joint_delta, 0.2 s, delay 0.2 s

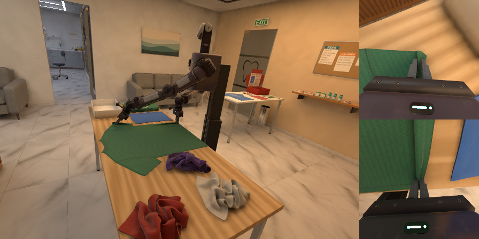R joints -27 28 -44 119 6 -81 19, 194 -86 814, 0 0 -100, 42 -91 0, 4. L joints 46 -11 -35 19 -2 -32 30, 710 15 818, 58 -9 -81, -14 -99 0, 10. Torso joints 845. Base. Camera 363 1385 1423, -12 -92 -36, -99 9 11

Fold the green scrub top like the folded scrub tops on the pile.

R503500492494502504504501 L500504503499494498499495 B500500500
